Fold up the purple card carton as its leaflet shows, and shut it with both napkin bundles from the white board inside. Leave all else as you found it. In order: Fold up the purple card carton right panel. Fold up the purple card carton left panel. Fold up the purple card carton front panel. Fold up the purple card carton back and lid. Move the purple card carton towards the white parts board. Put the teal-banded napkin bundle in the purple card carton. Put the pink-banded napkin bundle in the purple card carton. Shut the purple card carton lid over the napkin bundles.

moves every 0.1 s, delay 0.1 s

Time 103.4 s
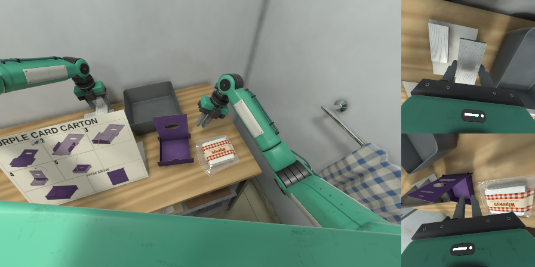C554 R497644363452586485586550510016e572630299 L382650395500600501595500532051e366554312

L547473489500502500500
L547472489500502500500
L547472488499502500500e510484507
L547472488499502500500e512482508
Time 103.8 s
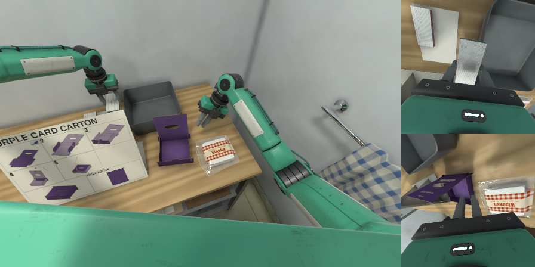C554 R497644363452586485586550510016e572630299 L401639391500600501596500530051e367547311

L548473489500502500500e513485509
L547473489500502500500e514487510
L547474488500502500500e515487510
L546476482500502500500e514487509
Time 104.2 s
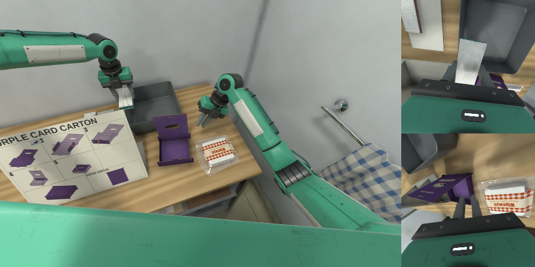C554 R497644363452586485586550510016e572630299 L421627387500600501596500527051e371539314

L545479476500503500500e513486507
L541484469e510489505
L539489463499502499500e507491503
L536492459499502499500e506492502
